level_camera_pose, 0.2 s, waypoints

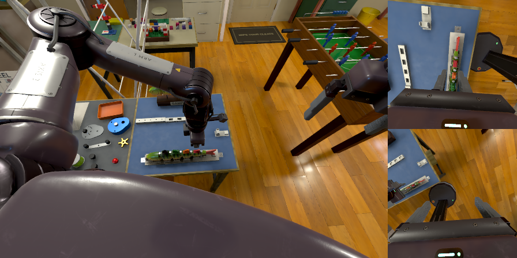R 308 269 182, 0 100 0, 95 0 -30, 110. L 8 551 273, 0 100 0, 7 0 -100, 28. Base. Head 18 59. Camera 1497, 0 86 51, 100 0 0
R577567295500600500595500470110 L502638318500600500507500400028 B500500500 E500500

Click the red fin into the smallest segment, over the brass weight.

L502633328500600500507500400068
